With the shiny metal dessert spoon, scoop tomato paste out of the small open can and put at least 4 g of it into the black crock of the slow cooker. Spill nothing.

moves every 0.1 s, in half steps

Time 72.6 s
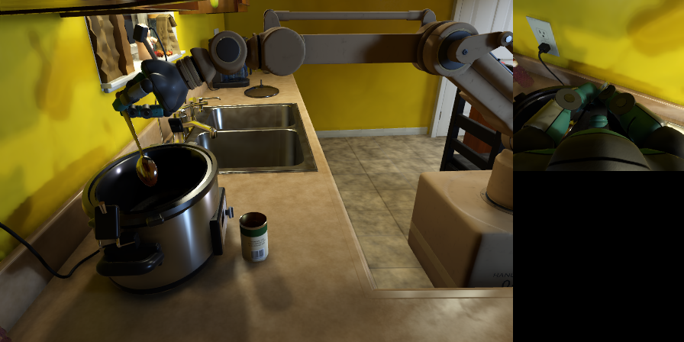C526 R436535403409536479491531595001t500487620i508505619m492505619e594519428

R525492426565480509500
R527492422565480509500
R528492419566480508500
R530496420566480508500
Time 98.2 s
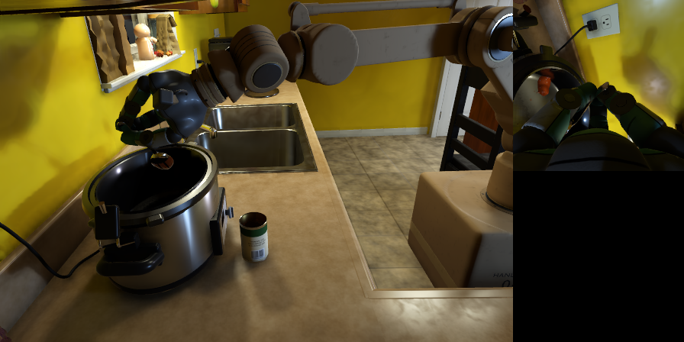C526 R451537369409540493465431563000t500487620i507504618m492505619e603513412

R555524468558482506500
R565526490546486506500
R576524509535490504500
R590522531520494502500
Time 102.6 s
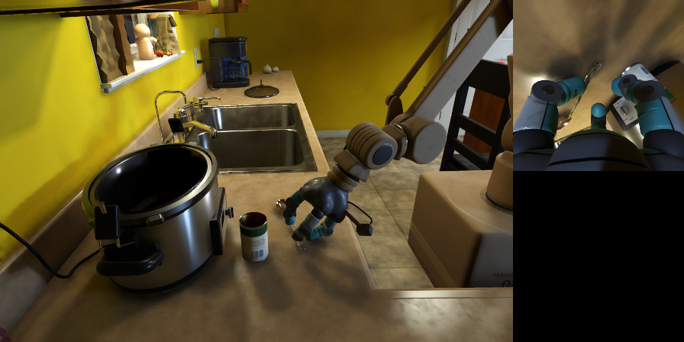C526 R518601393440580494422440482038t500471619i526515619m474515619e626493423

R508494502
R512492500t500497500i502501500m498501500
R514484500t500494500i505503500m495503500
R518474503t500491500i508505500m492504500
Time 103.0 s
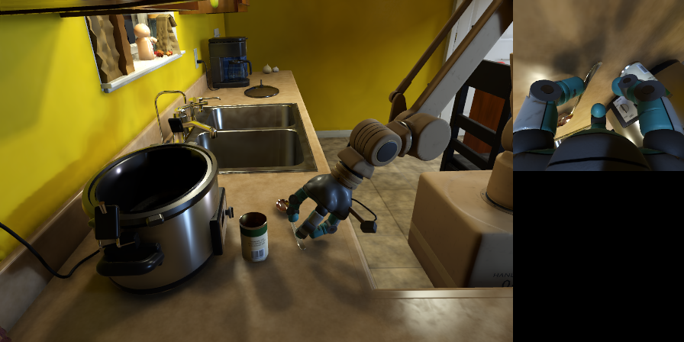C526 R521600393440580494422440482042t500469619i527515619m473516619e628492423

R523458502t500489500i510506500m491505500
R525446503t500489500i511506500m490506500
R527434502t500488500i511506500m489506500
R528428504t500488500i511506500m489507500
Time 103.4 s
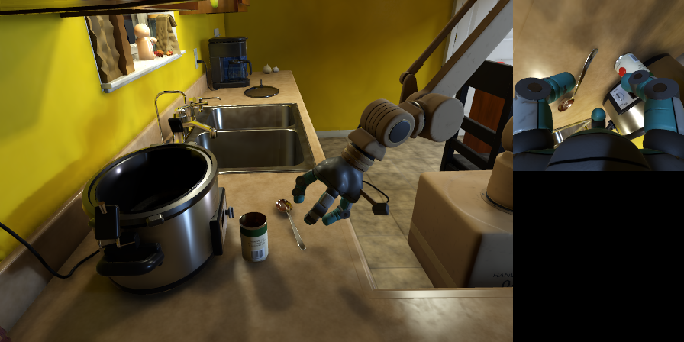C526 R526589394440580494422440482066t500456620i538522619m463521619e639487427

R528428504
R525434503
R518448503
R513462502
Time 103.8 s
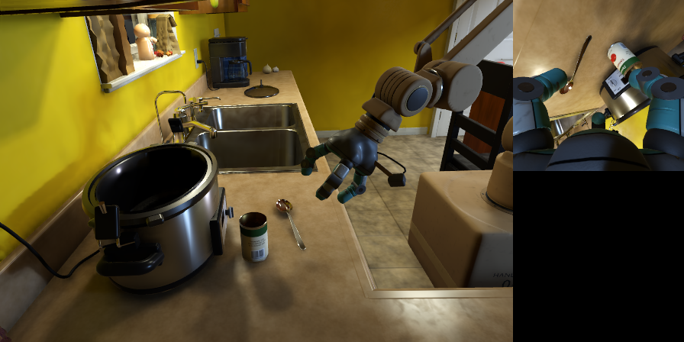C526 R531576395440580494422440482083t500448619i545526619m455526619e651484431

R507480500
R503492501
hold
hold
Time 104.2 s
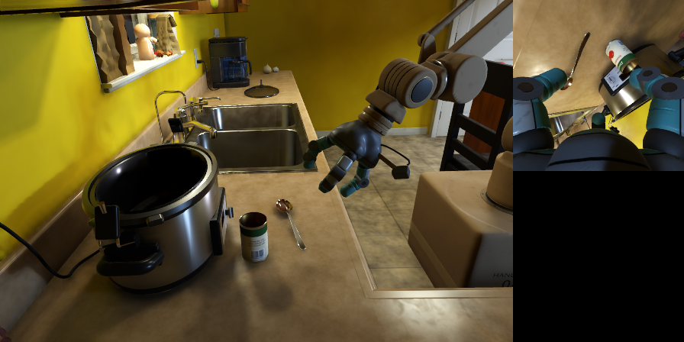C526 R532573395440580494422440482084t500447619i545526619m455526619e653483432

hold
hold
hold
hold
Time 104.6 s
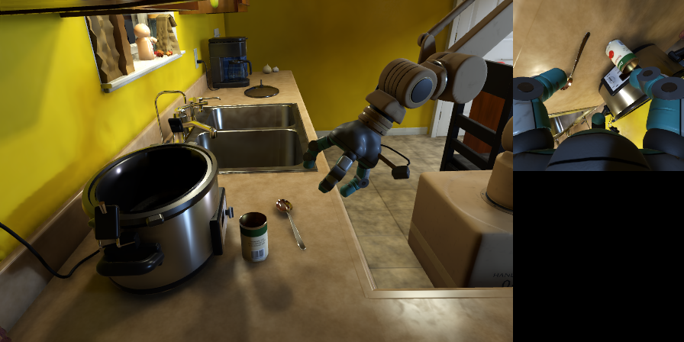C526 R532573395440580494422440482084t500447619i545526619m455526619e653483432

hold
hold
hold
hold
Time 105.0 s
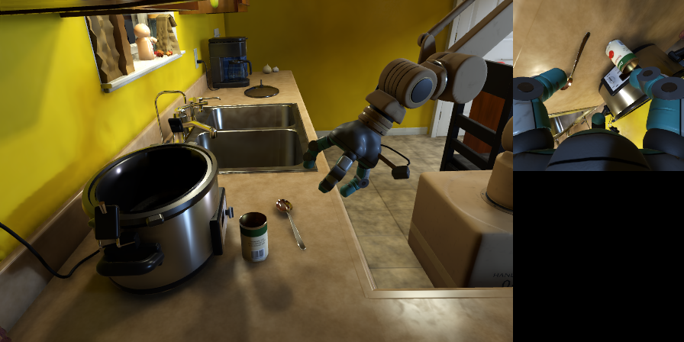C526 R532573395440580494422440482084t500447619i545526619m455526619e653483432

hold
hold
hold
hold
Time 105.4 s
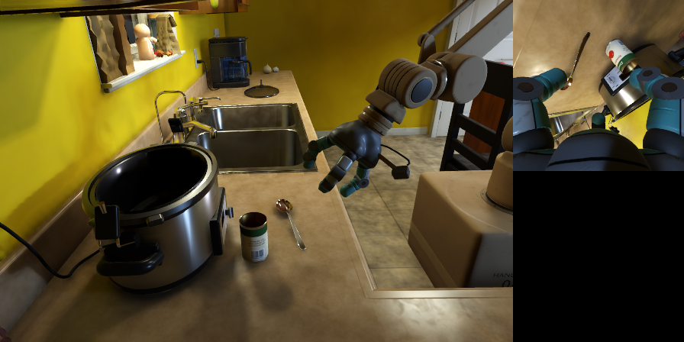C526 R532573395440580494422440482084t500447619i545526619m455526619e653483432

done
